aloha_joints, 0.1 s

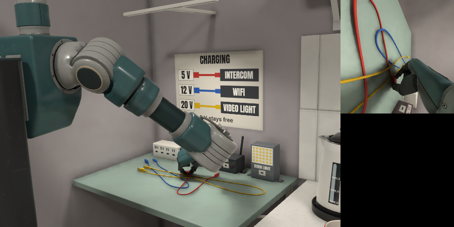R joints 30 42 -35 73 99 -62 -129, 585 -191 14, 59 23 -77, -38 92 -1, 4, tips 15 33 125, 16 60 125, 7 44 65, -10 41 59, -21 40 53. Torso joints 852. Base. Camera -595 -589 455, 92 36 -17, 35 -93 -5
[0.528, 0.726, -0.616, 1.283, 1.724, -1.078, -2.249, 0.04, 0.015, 0.033, 0.125, 0.016, 0.060, 0.125, 0.007, 0.044, 0.065, -0.010, 0.041, 0.059, -0.021, 0.040, 0.053, 0.852, 0.000, 0.000, 0.000]

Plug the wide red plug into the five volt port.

[0.532, 0.733, -0.616, 1.297, 1.720, -1.082, -2.232, 0.00, 0.017, 0.048, 0.120, 0.018, 0.046, 0.120, 0.007, 0.044, 0.065, -0.011, 0.042, 0.058, -0.021, 0.041, 0.053, 0.852, 0.000, 0.000, 0.000]
